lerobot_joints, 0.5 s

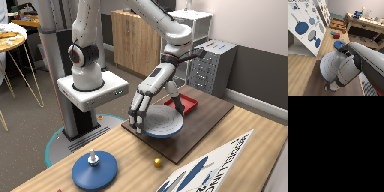R joints -16 14 107 -69 80 122, 623 -19 841, 35 -7 -93, -18 -98 0, 136, tips 22 -13 174, 30 160 169, 5 157 174, -18 152 171, -40 150 143. Torso joints 332. Camera 961 -417 1273, -62 57 -54, 67 74 1
{"j1.pos": -15.6, "j2.pos": 13.8, "j3.pos": 107.5, "j4.pos": -69.1, "j5.pos": 79.9, "j6.pos": 122.2, "grip.pos": 100, "thumb_x.pos": 22.2, "thumb_y.pos": -12.6, "thumb_z.pos": 174.5, "index_x.pos": 29.9, "index_y.pos": 160.2, "index_z.pos": 169.2, "middle_x.pos": 4.9, "middle_y.pos": 157.1, "middle_z.pos": 173.5, "ring_x.pos": -18.2, "ring_y.pos": 152.0, "ring_z.pos": 170.8, "little_x.pos": -39.8, "little_y.pos": 150.3, "little_z.pos": 143.2, "t1.pos": 332.0}

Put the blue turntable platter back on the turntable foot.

{"j1.pos": -12.7, "j2.pos": 10.3, "j3.pos": 104.8, "j4.pos": -69.5, "j5.pos": 84.4, "j6.pos": 115.1, "grip.pos": 99, "thumb_x.pos": 20.5, "thumb_y.pos": 17.8, "thumb_z.pos": 177.4, "index_x.pos": 28.8, "index_y.pos": 141.8, "index_z.pos": 174.6, "middle_x.pos": 6.6, "middle_y.pos": 144.5, "middle_z.pos": 175.7, "ring_x.pos": -17.7, "ring_y.pos": 145.7, "ring_z.pos": 173.0, "little_x.pos": -39.7, "little_y.pos": 150.3, "little_z.pos": 143.1, "t1.pos": 332.4}
